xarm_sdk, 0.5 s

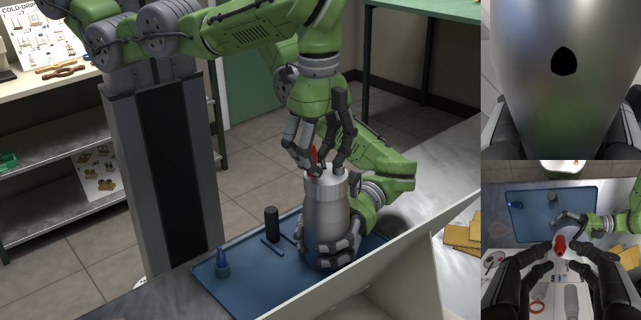R 641 23 221, 0 -1 -100, -9 100 -1, 25, tips 18 -21 147, 18 20 146, -18 20 146, -18 -20 146. L 642 1 49, 22 -97 -13, -98 -22 0, 31, tips 18 26 143, 18 -21 143, -18 -21 143, -18 22 143. Base. Camera 1205 -391 638, -78 38 -50, 48 87 -9
right.set_servo_cartesian([641.5, 22.9, 221.5, -179.5, 0.1, -175.0])
right.set_gripper_position(169)
right.move_thumb(18.3, -20.8, 146.6)
right.move_index(18.4, 20.2, 146.2)
right.move_middle(-18.4, 20.3, 146.2)
right.move_ring(-18.4, -20.0, 146.1)
left.set_servo_cartesian([642.2, 1.5, 49.1, 178.0, -82.4, -75.2])
left.set_gripper_position(207)
left.move_thumb(18.5, 25.7, 143.3)
left.move_index(18.4, -21.0, 143.4)
left.move_middle(-18.4, -20.8, 143.5)
left.move_ring(-18.4, 21.5, 143.5)
base.move(0.0, 0.0, 0.0)

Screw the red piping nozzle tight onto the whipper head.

right.set_servo_cartesian([630.3, 37.1, 221.5, -179.6, -0.1, -112.4])
right.set_gripper_position(168)
right.move_thumb(18.3, -20.6, 146.5)
right.move_index(18.4, 20.1, 146.2)
right.move_middle(-18.4, 19.6, 146.2)
right.move_ring(-18.4, -19.5, 146.1)
left.set_servo_cartesian([642.4, 1.3, 48.7, 178.1, -82.2, -75.4])
left.set_gripper_position(105)
left.move_thumb(18.5, 1.1, 133.6)
left.move_index(19.4, -0.6, 139.1)
left.move_middle(-16.4, 9.2, 131.5)
left.move_ring(-16.4, -8.4, 132.5)
base.move(-0.1, 0.1, 0.0)
